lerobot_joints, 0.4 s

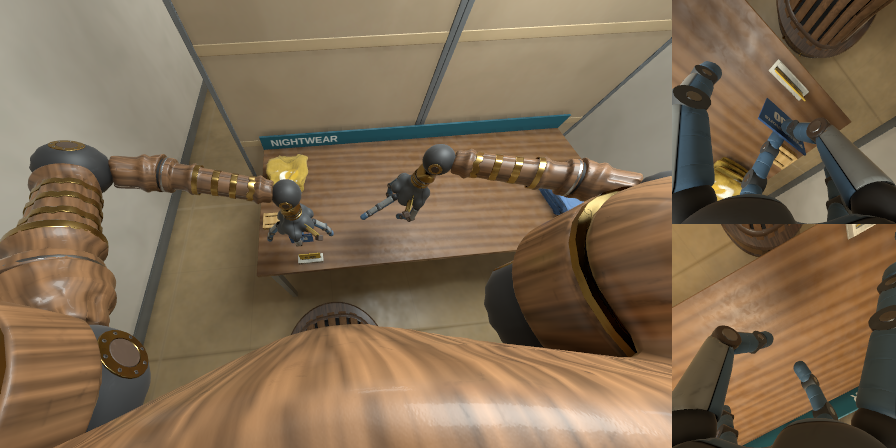R joints 77 80 -116 127 67 -65 40, 501 -307 229, 9 17 -98, 96 25 13, 50, tips 0 -35 179, 146 0 158, 0 35 179, -146 0 158. L joints 33 80 -122 122 63 -70 93, 463 67 178, 0 0 -100, -100 7 0, 0, tips 0 9 178, 116 0 176, 0 -9 178, -117 0 176. Torso joints 547. Base. Camera 99 -12 971, 44 -7 -89, -16 -99 0
{"right_j1.pos": 77.0, "right_j2.pos": 79.6, "right_j3.pos": -116.4, "right_j4.pos": 126.6, "right_j5.pos": 66.7, "right_j6.pos": -64.9, "right_j7.pos": 39.7, "right_grip.pos": 26, "right_thumb_x.pos": 0.0, "right_thumb_y.pos": -34.6, "right_thumb_z.pos": 179.3, "right_index_x.pos": 146.0, "right_index_y.pos": -0.1, "right_index_z.pos": 157.6, "right_middle_x.pos": 0.3, "right_middle_y.pos": 34.9, "right_middle_z.pos": 179.0, "right_ring_x.pos": -145.8, "right_ring_y.pos": 0.2, "right_ring_z.pos": 157.8, "left_j1.pos": 32.9, "left_j2.pos": 80.0, "left_j3.pos": -121.9, "left_j4.pos": 121.8, "left_j5.pos": 62.9, "left_j6.pos": -69.5, "left_j7.pos": 93.0, "left_grip.pos": 0, "left_thumb_x.pos": 0.0, "left_thumb_y.pos": 8.5, "left_thumb_z.pos": 178.1, "left_index_x.pos": 116.2, "left_index_y.pos": 0.0, "left_index_z.pos": 176.4, "left_middle_x.pos": 0.0, "left_middle_y.pos": -9.2, "left_middle_z.pos": 178.5, "left_ring_x.pos": -116.7, "left_ring_y.pos": 0.0, "left_ring_z.pos": 176.4, "t1.pos": 546.8, "forward.pos": 0.0, "left.pos": 0.0, "turn_left.pos": 0.0}

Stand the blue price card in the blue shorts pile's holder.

{"right_j1.pos": 77.0, "right_j2.pos": 79.6, "right_j3.pos": -116.4, "right_j4.pos": 126.6, "right_j5.pos": 66.7, "right_j6.pos": -64.8, "right_j7.pos": 39.5, "right_grip.pos": 26, "right_thumb_x.pos": 0.0, "right_thumb_y.pos": -34.7, "right_thumb_z.pos": 179.3, "right_index_x.pos": 145.9, "right_index_y.pos": -0.1, "right_index_z.pos": 157.7, "right_middle_x.pos": 0.3, "right_middle_y.pos": 35.0, "right_middle_z.pos": 179.0, "right_ring_x.pos": -146.0, "right_ring_y.pos": 0.3, "right_ring_z.pos": 157.6, "left_j1.pos": 32.9, "left_j2.pos": 80.0, "left_j3.pos": -121.9, "left_j4.pos": 121.7, "left_j5.pos": 63.0, "left_j6.pos": -69.6, "left_j7.pos": 92.9, "left_grip.pos": 0, "left_thumb_x.pos": 0.0, "left_thumb_y.pos": 1.5, "left_thumb_z.pos": 173.9, "left_index_x.pos": 116.2, "left_index_y.pos": 0.0, "left_index_z.pos": 176.3, "left_middle_x.pos": 0.0, "left_middle_y.pos": 2.1, "left_middle_z.pos": 171.4, "left_ring_x.pos": -116.9, "left_ring_y.pos": 0.0, "left_ring_z.pos": 176.3, "t1.pos": 546.8, "forward.pos": 0.0, "left.pos": -8.4, "turn_left.pos": 0.0}
